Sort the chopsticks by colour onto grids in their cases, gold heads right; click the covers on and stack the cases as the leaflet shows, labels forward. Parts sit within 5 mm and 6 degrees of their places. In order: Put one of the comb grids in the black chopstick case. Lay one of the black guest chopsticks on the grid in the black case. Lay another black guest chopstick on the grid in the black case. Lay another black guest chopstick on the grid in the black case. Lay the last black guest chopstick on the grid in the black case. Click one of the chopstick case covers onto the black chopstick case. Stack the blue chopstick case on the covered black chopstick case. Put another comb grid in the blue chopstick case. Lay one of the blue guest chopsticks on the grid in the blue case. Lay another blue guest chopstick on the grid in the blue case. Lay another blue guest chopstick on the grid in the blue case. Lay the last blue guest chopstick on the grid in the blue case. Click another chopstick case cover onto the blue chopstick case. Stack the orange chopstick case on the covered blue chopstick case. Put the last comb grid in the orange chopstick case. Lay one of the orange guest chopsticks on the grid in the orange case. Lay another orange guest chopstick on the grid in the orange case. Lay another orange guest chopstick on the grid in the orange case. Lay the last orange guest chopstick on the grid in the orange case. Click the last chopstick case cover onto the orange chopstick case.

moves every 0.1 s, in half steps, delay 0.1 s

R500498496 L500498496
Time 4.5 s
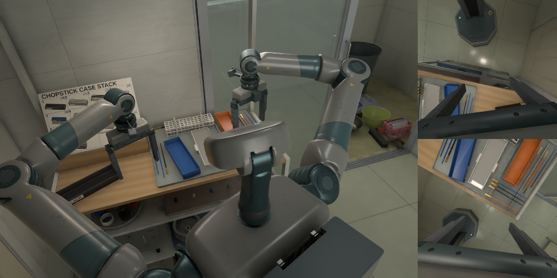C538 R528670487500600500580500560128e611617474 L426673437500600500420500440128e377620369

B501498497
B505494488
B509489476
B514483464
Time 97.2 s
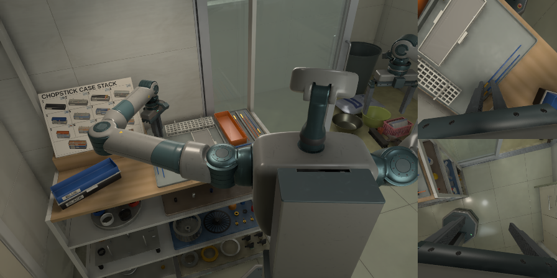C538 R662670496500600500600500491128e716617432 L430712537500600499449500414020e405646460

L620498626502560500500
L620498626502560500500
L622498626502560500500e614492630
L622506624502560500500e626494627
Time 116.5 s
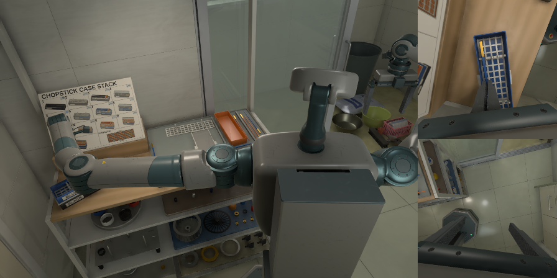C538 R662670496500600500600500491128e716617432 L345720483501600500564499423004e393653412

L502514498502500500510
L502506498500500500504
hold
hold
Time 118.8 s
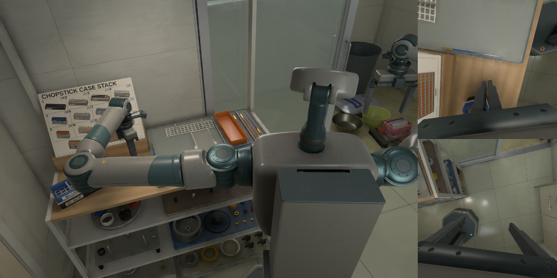C538 R662670496500600500600500491128e716617432 L408713500499600501553501415007e393651418

L677500543500510498500
L677498543500510498500
Re500502502 L677498543500512496500e530478627
L675498543500512496500
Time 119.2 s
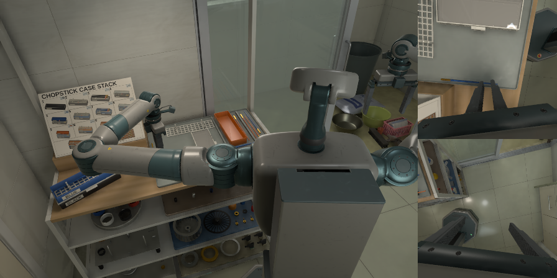C538 R662670496500600500600500491128e716617432 L437713508499600500548501412020e396649436

L673498542500512498500
L673498540500510498500
L675500543500510498500
L675498543500510498500e590476650
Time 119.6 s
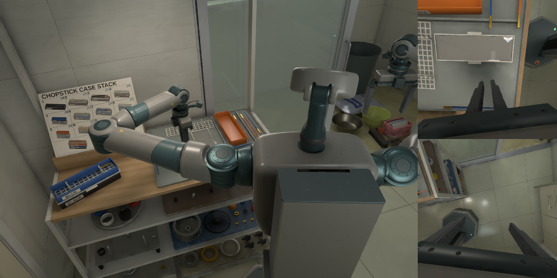C538 R663670496500600500600500491128e716617432 L466713515499600500542500409020e405645460

L673498542500512498500
L673498542500512498500
L673504540500510498500
L671518540500510498500e632498625
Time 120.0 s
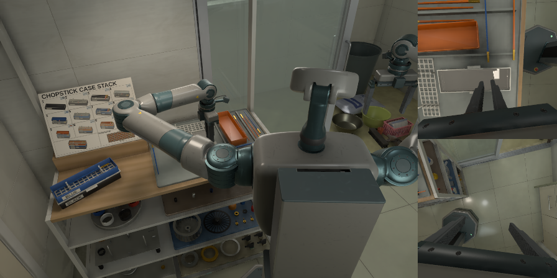C538 R663670496500600500600500491128e716617432 L494713523500600500536500407020e423642485

L667536540502510498500e635510613
L652556537502510498500e632520597
L628566531502508498500
L589558521502506498500
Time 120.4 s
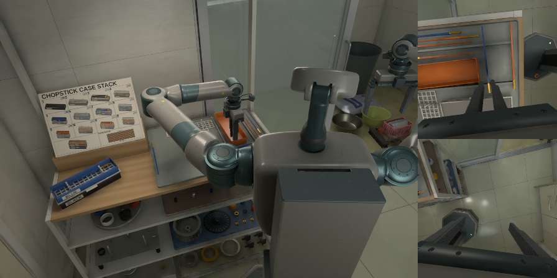C538 R663670496500600500600500491128e716617432 L521719530499600500531500405020e445644502

L553540512
L524520506
hold
hold
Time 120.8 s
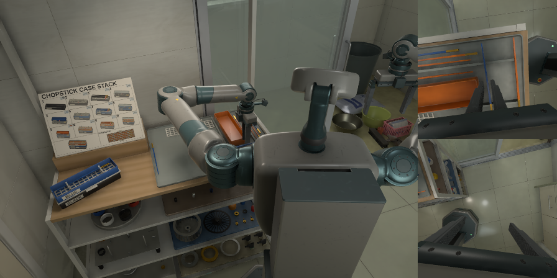C538 R663670496500600500600500491128e716617432 L531726533500600500529500404020e451647506

L498500498
hold
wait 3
L494500500
hold
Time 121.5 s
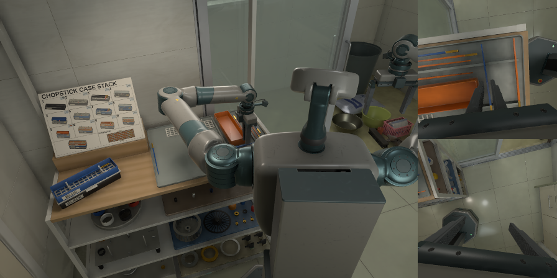C538 R663670496500600500600500491128e716617432 L531726533500600500529500404020e451647506

hold
hold
hold
L496502498
L496508498
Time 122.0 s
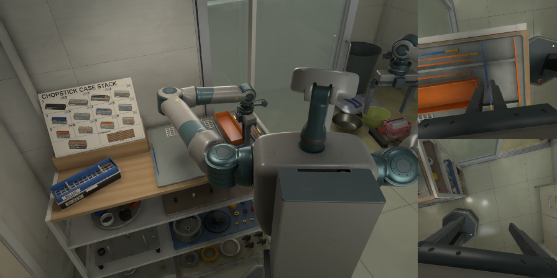C538 R663670496500600500600500491128e716617432 L530726533500600500529500404020e450648505

L496518498
L496526498
L498526498
L498520498
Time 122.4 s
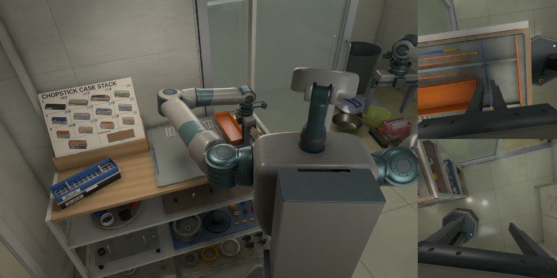C538 R663670496500600500600500491128e716617432 L530730533500600500529500404020e450650505

L498512498
L498504498500500500500
hold
L498498498500500500480
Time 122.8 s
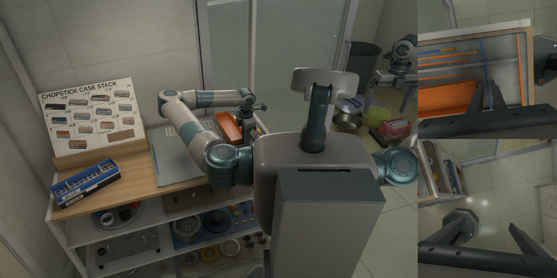C538 R663670496500600500600500491128e716617432 L530732532500600500529500404020e450651506

hold
hold
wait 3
L498490500
L494478498500498500500
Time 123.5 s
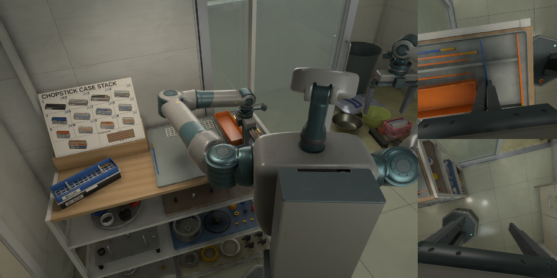C538 R663670496500600500600500491128e716617432 L530732532500600500529500404004e450651506

L479448492500488500500
L457422484500476500500
L420406471500454500500
L385408460498436500500e399454432
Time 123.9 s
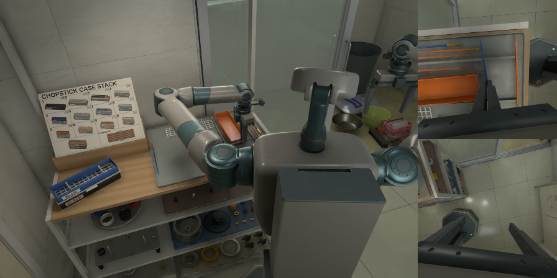C538 R663670496500600500600500491128e716617432 L522719530500600501545501411004e444645502

L357432452498420500500e379468410
L342460447498412500500e372484393
L336482444498408500500e375500381
L334494444498406500500e380506370
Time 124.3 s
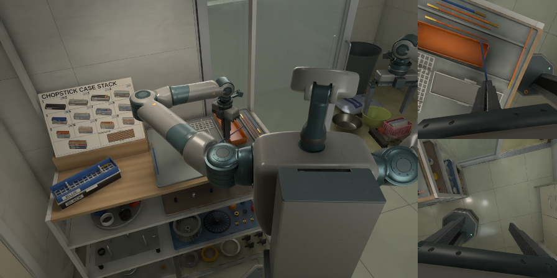C538 R663670496500600500600500491128e716617432 L500712523501600501578500437004e423641485

L334498444498406502500
L336500444498406502500
L336498444500406502500
L334498444500406502500
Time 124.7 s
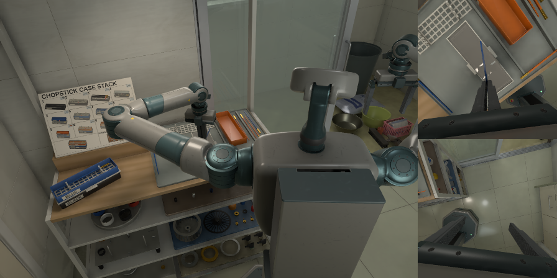C538 R663670496500600500600500491128e716617432 L472712514501600500599499487004e405644460

L334498444500406502500
L336498442500406502500
L336500444500406502500
L336500444500406502500
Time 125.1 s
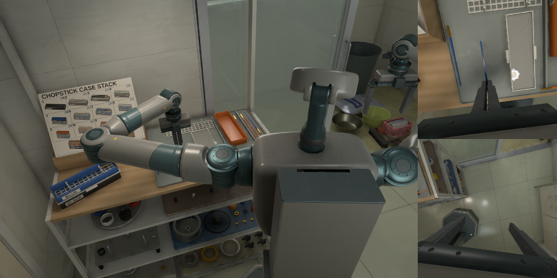C538 R662670496500600500600500491128e716617432 L442712503501600501589499546004e395649435

L336498444500408502500
L336498444498408502500
L334498442498406502500e494524397
L334498444500406502500e498522407
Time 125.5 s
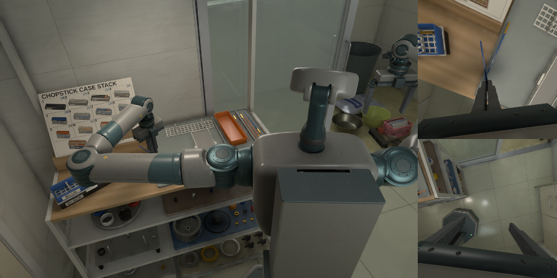C538 R662670496500600500600500491128e716617432 L418712495501600500558500582004e393652414

L336498444500406502500e501522420
L336498444500406502500e503518436
L336498444500406502500e504516450
L336498446500406502500
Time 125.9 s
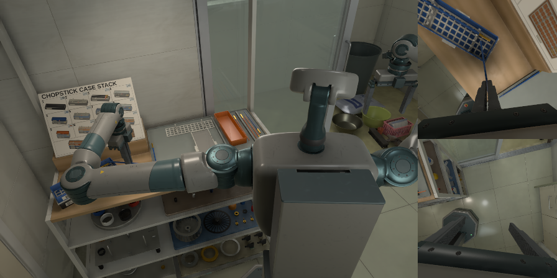C538 R662670496500600500600500491128e716617432 L391712486501600500507500600004e393656402

L336500446500408502500
L340500447500410504500
L355504452500418504500e500502498
L379508460500430504500
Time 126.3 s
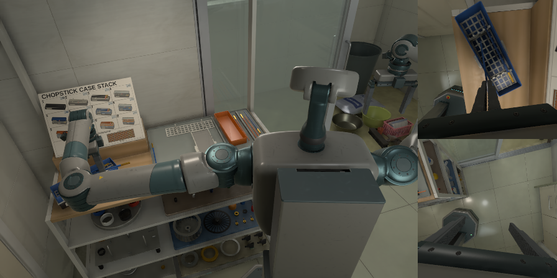C538 R662670496500600500600500491128e716616432 L364713477501600500456500590004e394656398

L416512473500452504500
L449512484500472504500
L476508494500486502500
hold
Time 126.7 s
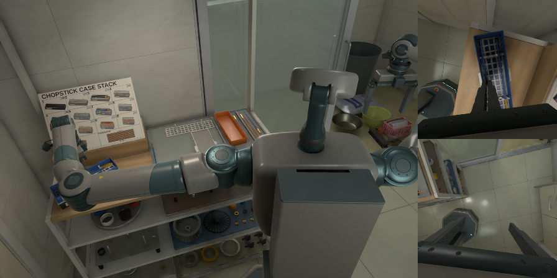C538 R662670496500600500600500491128e716617432 L353715473500600500437500578004e393656399

L498498500
hold
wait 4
L506496498
hold
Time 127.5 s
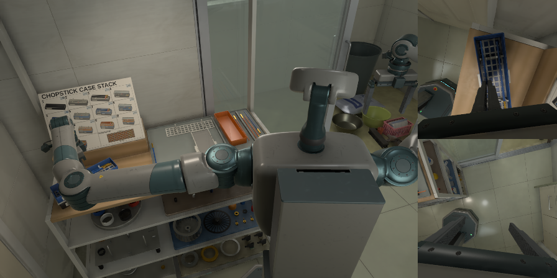C538 R662670496500600500600500491128e716617432 L352715473500600500436500577004e393656399

hold
hold
L502500498
L504504498500502502500
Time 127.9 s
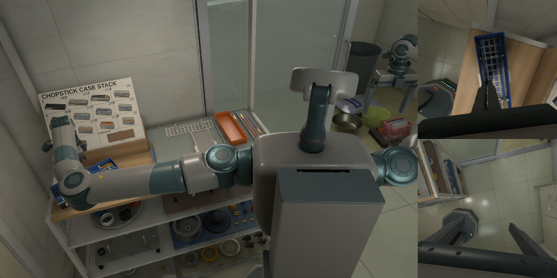C538 R662670496500600500600500491128e716617432 L353715473500600500436500577004e393656399

L504514498
L502524498
L502530498
L502530498
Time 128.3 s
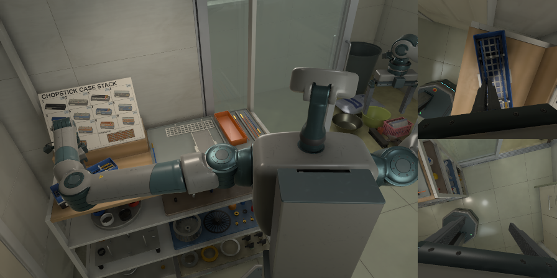C538 R662670496500600500600500491128e716617432 L353719473499600500437500578004e393656399

L502524498
L500514498500500500510
L500506498500500500504
hold
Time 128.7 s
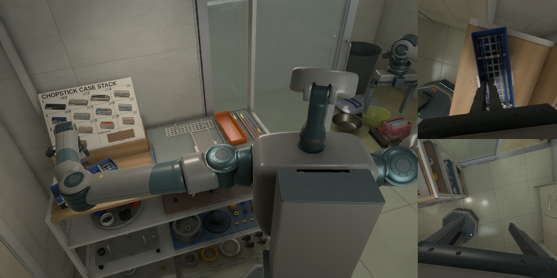C538 R662670496500600500600500491128e716617432 L353723473500600499437500578008e394656399

hold
hold
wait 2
L502486498
L502474500
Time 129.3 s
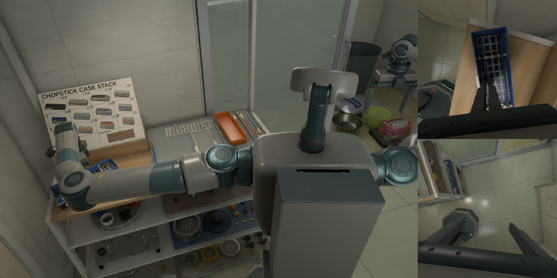C538 R662670496500600500600500491128e716617432 L353722473500600500437500578007e393656399

L508454503500504500500e500500506
L517440509500514500500e499502510
L542448528500534500500
L570464548500558500500
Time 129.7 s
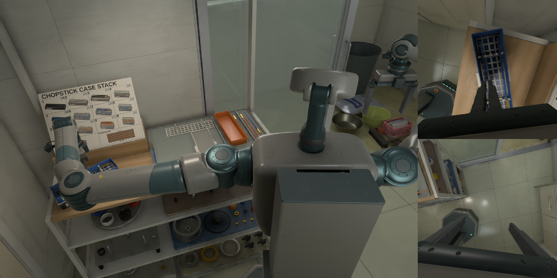C538 R662670496500600500600500491128e716617432 L355715475499600500443500582007e393656400

L603482571500584500500
L625490587500604500506
L640496598500616500500
L646498600500622498500
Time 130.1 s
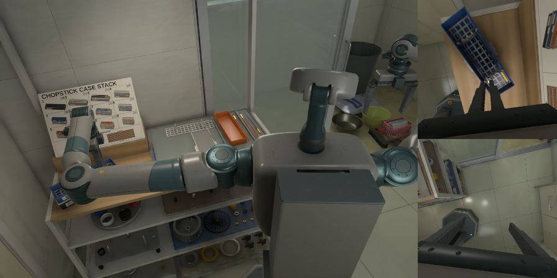C538 R662670496500600500600500491128e716617432 L377713491499600500502500600013e393654406

L650504603500624498500
L648512602500624498500
L648536602500624498500
L644558600500622498500
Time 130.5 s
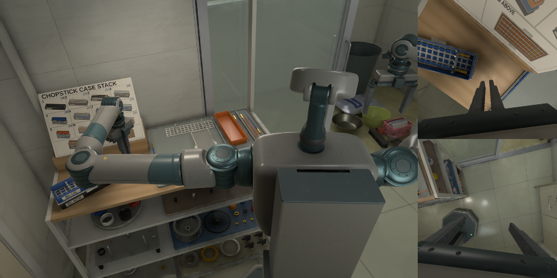C538 R662670496500600500600500491128e716617432 L398715507499600500561501580013e393651422

L631576589500610498500
Re500500502 L612580575502592498500e522494598
L578562551502564498500
L548538530502540498500
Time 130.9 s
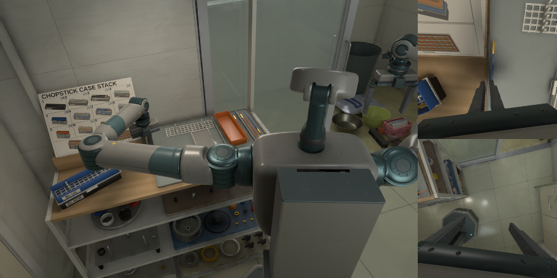C538 R662670497500600500600500491128e716617432 L417728520500600500594501535013e396650438

L521518512
hold
hold
hold
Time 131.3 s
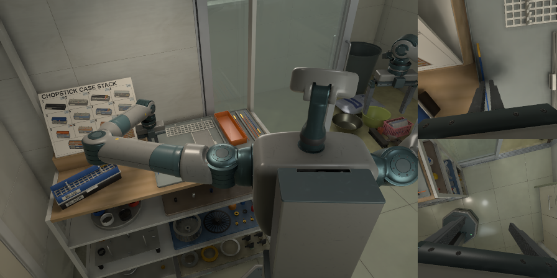C538 R662670496500600500600500491128e716617432 L420730522500600500596500527013e397650441

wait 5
L500500498
L500506498
L500514498
L500522498
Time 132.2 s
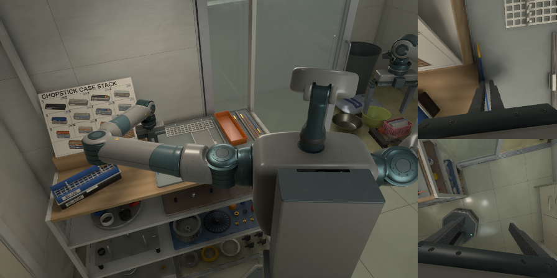C538 R662670496500600500600500491128e716617432 L420731522500600500596500527013e397650441

L500520498
L500516498
L502506500
L506500500
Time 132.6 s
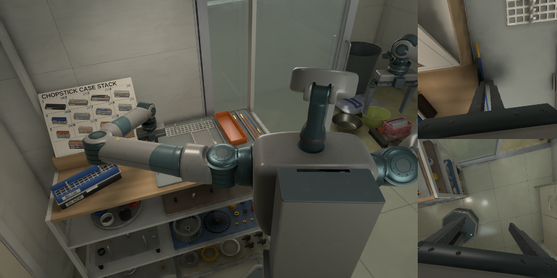C538 R662670496500600500600500491128e716617432 L420734522500600500596500527013e397651441

L512500501
L516500501
L514500501
L510500501500500500500
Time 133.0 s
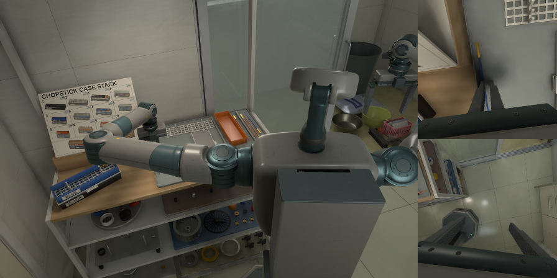C538 R662670496500600500600500491128e716617432 L421734523500600500596500527013e397651442

hold
L502500498
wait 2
L500490496
L498478496
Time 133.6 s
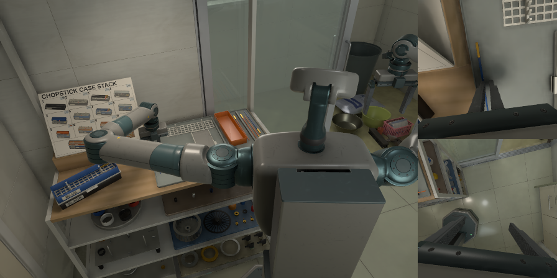C538 R662670496500600500600500491128e716617432 L422734523500600500596500527013e398651442

L494460498
L490452497
L486466495
L486488497
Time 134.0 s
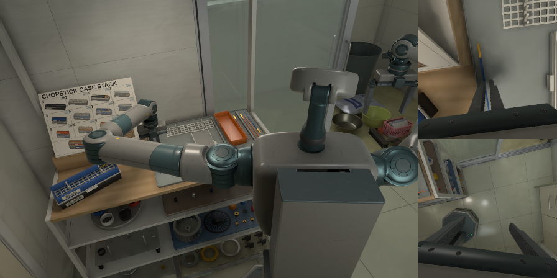C538 R662670496500600500600500491128e716617432 L421729523500600500596500527013e397650441

L490506497
L494514498
hold
hold
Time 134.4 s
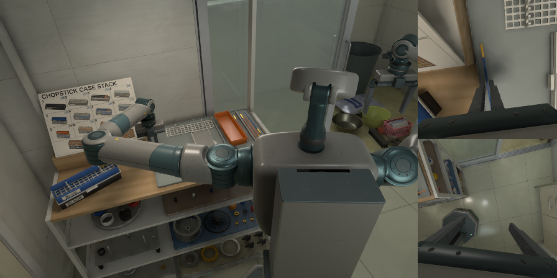C538 R662670496500600500600500491128e716617432 L419729522500600500596500527013e397650441

hold
hold
L500502498
L500508498
L500520498
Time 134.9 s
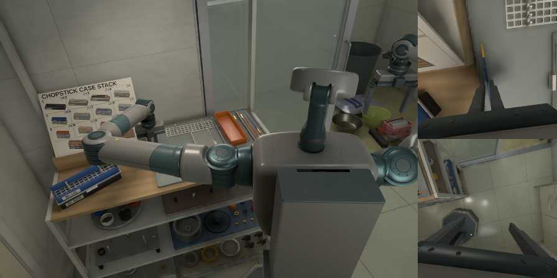C538 R662670496500600500600500491128e716617432 L419730522500600500596500527013e397651441

L502526498
L502526498
L500518498
L500510498
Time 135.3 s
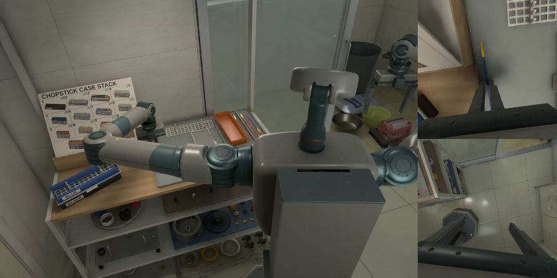C538 R662670496500600500600500491128e716617432 L419734522500600500596500527013e397651441

hold
hold
L500498498500500500487
hold
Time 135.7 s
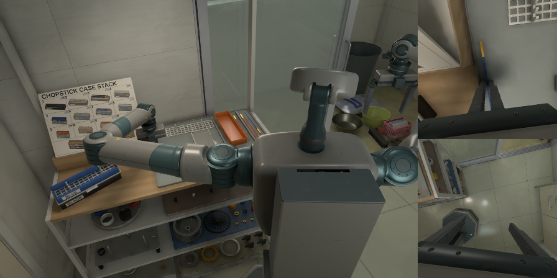C538 R662670496500600500600500491128e716617432 L419735522500600500596500527010e397651441

hold
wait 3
L502490496
L503478492
L504448476500506500500
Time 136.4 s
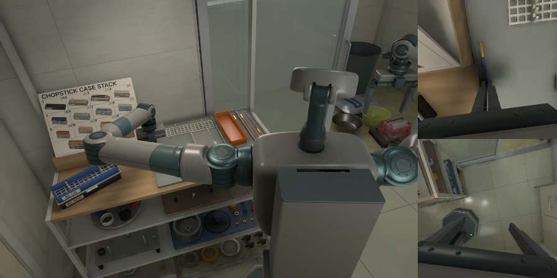C538 R662670496500600500600500491128e716617432 L419734522500600500596500527004e397651441

L504418452500514500500
L505396410500528500500
L500392374500540500500
L485414344500548500500
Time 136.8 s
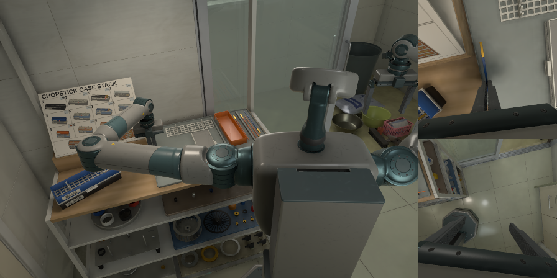C538 R662670496500600500600500491128e716617432 L420720510500600501599500514004e394651428

L463442334498554500500e489528343
L426470349498556500500e498536349
L390488377496558500500e505538366
L356496420496558500500
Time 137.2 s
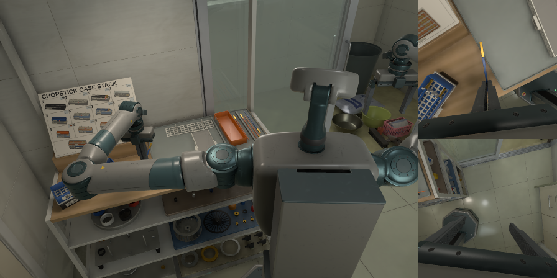C538 R663670496500600500600500491128e716617432 L410712486500600502599500483004e393656402

L333500458498558500500
L322498489498556502500e500498496
L317500505500556502500e498496522
L316498511500558504500e497490542
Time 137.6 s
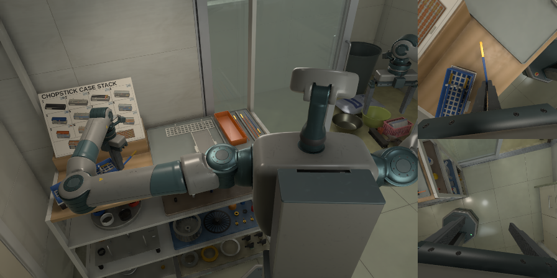C538 R662670496500600500600500491128e716617432 L382712481502600500588499452004e394657398

L321500507502556504500e496488554
L340504495502552504500
L365510485502542504500
L407512480500530504500
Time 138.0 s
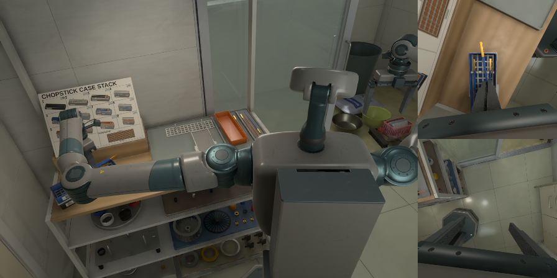C538 R662670497500600500600500491128e716617432 L355713481502600501570499428004e393655406

L443514483500518504500
L473510490500510504500
hold
hold
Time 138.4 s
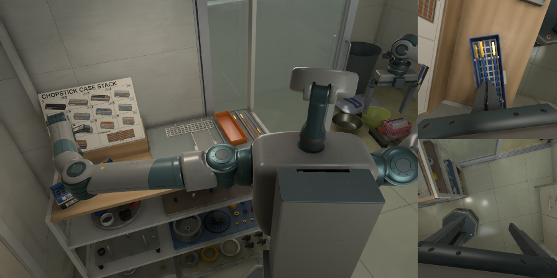C538 R662670496500600500600500491128e716617432 L347715479501600500564500423004e393654408

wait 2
L502502500
L502508500
L502518500
L502528500
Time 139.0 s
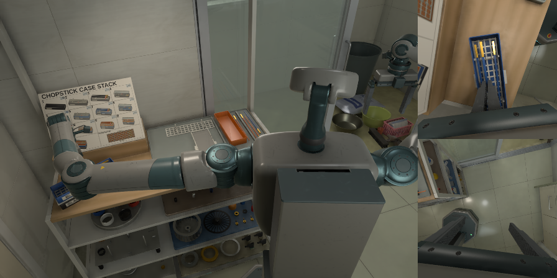C538 R662670496500600500600500491128e716617432 L347717480500600500563500423004e393654408

L502528500
L502520498500500500510
L502510498500500500509
hold
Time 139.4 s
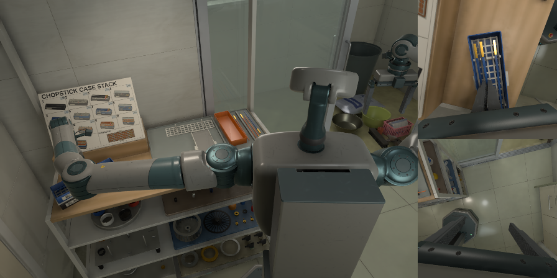C538 R662670496500600500600500491128e716617432 L347721480501600500563500423014e393654408

hold
hold
hold
L508486501
L520474504500498502500
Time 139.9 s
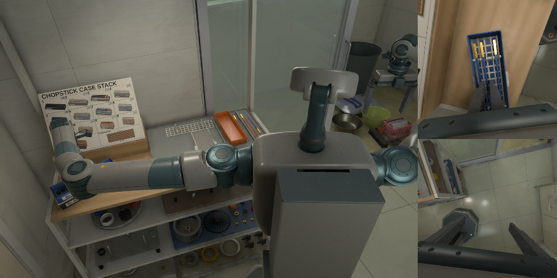C538 R662670496500600500600500491128e716617432 L348721480501600500563500423013e393654408

L549454514500492502500
L582440525500486500500e501504492
L619446540502480500500e500508494
L645462548500476500500
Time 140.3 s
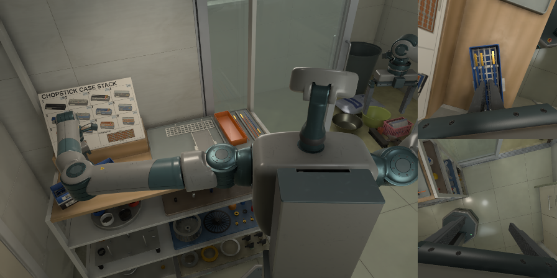C538 R662670496500600500600500491128e716617432 L359713484500600500568500427013e393654406

L662482553500474500500
L670492554500474498500
L674496556500474496500
L676498557500472496500
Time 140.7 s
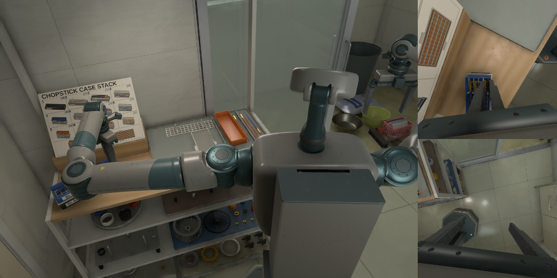C538 R662670496500600500600500491128e716617432 L385711494499600500578501438013e393654409

L676498557500472498500
L676498557500472498500
L674498556500472498500
L674500556500472496500
